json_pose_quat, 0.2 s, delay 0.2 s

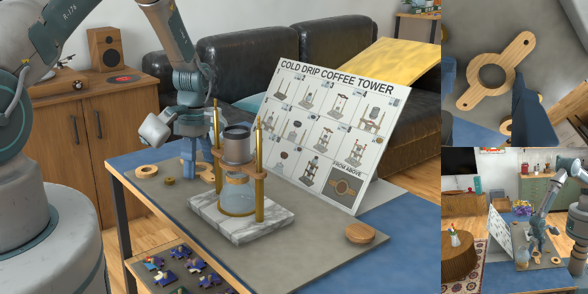R 494 324 21, -13 -7 -99, -86 -49 15, 90. Base. Camera 44 -644 542, 45 80 -39, 86 -50 -4
{"arm": {"position": [0.494, 0.324, 0.021], "rotation": [0.066, 0.864, -0.498, -0.039], "gripper": 0.090}, "base": [0.000, 0.000, 0.000]}

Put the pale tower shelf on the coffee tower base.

{"arm": {"position": [0.495, 0.324, 0.021], "rotation": [0.067, 0.864, -0.498, -0.039], "gripper": 0.071}}
